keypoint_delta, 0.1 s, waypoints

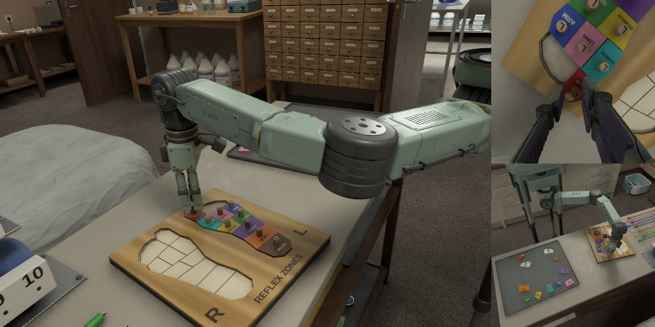R -146 441 675, 0 100 0, -2 0 -100, 23. Base. Camera 503, -3 47 88, 100 7 0

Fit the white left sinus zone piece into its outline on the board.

R540480520500500504500500496 B501500500
